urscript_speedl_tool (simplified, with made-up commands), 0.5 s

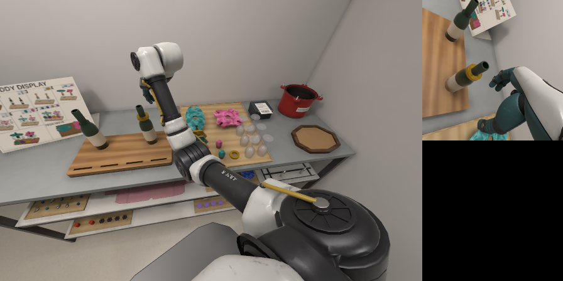R -207 349 528, 7 99 15, -90 -1 45, 66, tips 15 6 125, 24 87 125, 6 87 125, -10 40 66, -22 39 59. Base. Head -35 45. Camera 622, 2 74 67, 100 -3 0

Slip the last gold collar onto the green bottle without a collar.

speedl(in_tool([-0.043, -0.189, 0.118, 0.10, -0.02, 0.63]), a=5)
rq_move(79)
set_thumb([0.000, 0.000, 0.000])
set_index([0.000, 0.000, 0.000])
set_middle([0.000, 0.000, 0.000])
set_ring([0.000, 0.000, 0.000])
set_little([0.000, 0.000, 0.000])
set_base([0.000, 0.000, 0.000])
set_head([0.00, 0.00])
